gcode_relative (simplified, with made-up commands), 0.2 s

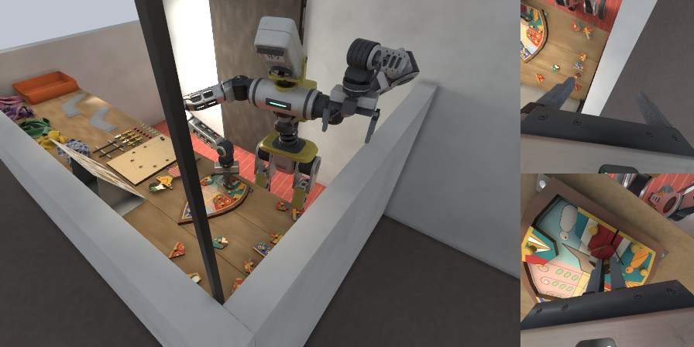R 285 -167 41, 0 0 -100, -54 84 0, 11. L 377 339 539, 0 0 -100, 0 100 0, 110. Base. Camera 1062 454 960, -65 -37 -66, -49 87 -1

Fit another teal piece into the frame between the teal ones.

T1 G91 G1 X-1.3 Y2.1 Z-3.8 A0.0 B0.0 C0.0 S0.0
